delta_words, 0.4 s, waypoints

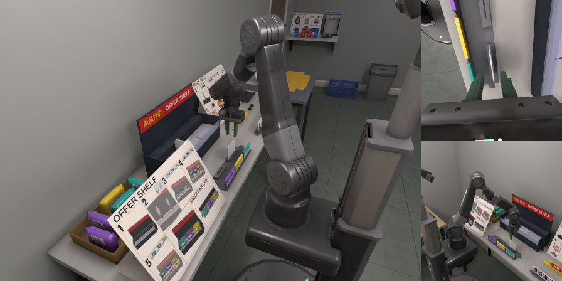R 73 642 1061, -1 100 0, -88 0 47, 30. Base. Camera 784, -2 54 84, 100 4 0

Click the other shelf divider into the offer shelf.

R left 1 down 74 away 1 ccw 3 tipright 1 B500500500
